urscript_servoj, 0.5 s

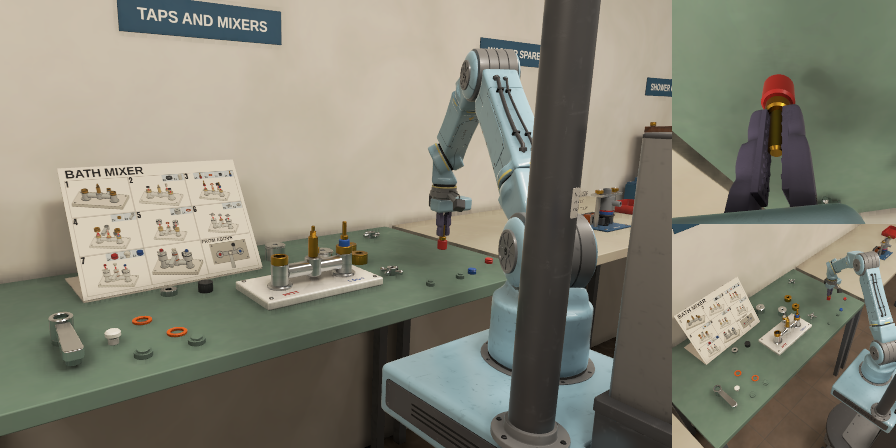R joints 31 43 1 88 -16 58 -36, 554 -296 91, 0 0 -100, 17 99 0, 9. Torso joints 531. Base. Camera -388 697 397, 80 -56 -21, -57 -82 1
servoj([0.5487, 0.7465, 0.0144, 1.5295, -0.2811, 1.0087, -0.6341])
rq_move(224)
set_torso([0.531])
set_base([0.000, 0.000, 0.0000])

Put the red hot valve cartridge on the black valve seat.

servoj([0.3810, 0.5772, 0.0201, 1.6490, -0.2998, 1.0708, -0.5081])
rq_move(255)
